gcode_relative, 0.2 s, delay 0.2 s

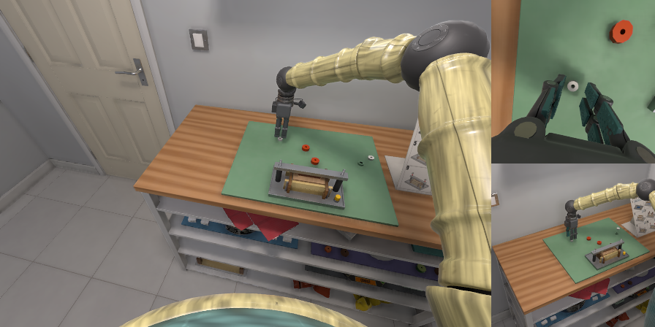R 938 -115 63, -1 0 -100, -98 18 0, 37. Base. Camera 133 3 640, 71 3 -70, 5 -100 0

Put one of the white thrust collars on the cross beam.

G91 G1 X0.2 Y-0.1 Z-0.3
